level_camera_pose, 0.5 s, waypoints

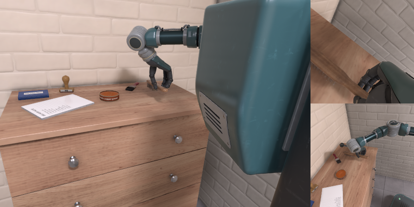R 31 241 846, 1 100 -1, 91 -1 42, 14, tips 17 34 123, 20 63 125, 4 62 124, -13 60 121, -28 61 109. Camera 310, 2 35 94, 100 -6 0
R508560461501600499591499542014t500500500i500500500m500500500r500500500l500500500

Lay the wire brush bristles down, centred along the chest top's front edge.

R508556461501600499591499542000t500527489i500483494m500493497r500497499
